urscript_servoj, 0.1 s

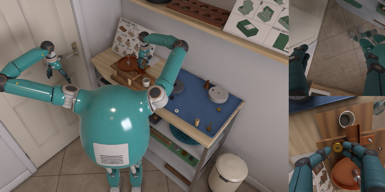R joints 117 55 -102 89 -64 77 100, 499 -153 157, -1 0 -100, -66 76 1, 27, tips 0 -22 145, 12 21 146, -12 22 147. L joints 80 121 -49 131 -57 94 -74, 251 378 239, 0 -1 -100, -35 -94 1, 126, tips 0 75 145, 12 -74 147, -12 -74 147. Torso joints 481. Base. Camera -797 -186 1198, 69 2 -73, 2 -100 0
servoj([2.0436, 0.9583, -1.7780, 1.5595, -1.1238, 1.3392, 1.7524]) # right
rq_move(201) # right
set_thumb([0.000, -0.022, 0.145]) # right
set_index([0.012, 0.021, 0.146]) # right
set_middle([-0.012, 0.022, 0.147]) # right
servoj([1.3939, 2.1120, -0.8629, 2.2934, -0.9946, 1.6356, -1.2961]) # left
rq_move(0) # left
set_thumb([0.000, 0.075, 0.145]) # left
set_index([0.012, -0.074, 0.147]) # left
set_middle([-0.012, -0.074, 0.147]) # left
set_torso([0.481])
set_base([0.000, 0.000, 0.0000])

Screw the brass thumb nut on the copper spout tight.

servoj([2.0153, 0.9594, -1.7334, 1.5581, -1.1534, 1.3614, 1.2952]) # right
rq_move(198) # right
set_thumb([0.000, -0.023, 0.145]) # right
set_index([0.012, 0.022, 0.146]) # right
set_base([0.000, 0.000, 0.0001])
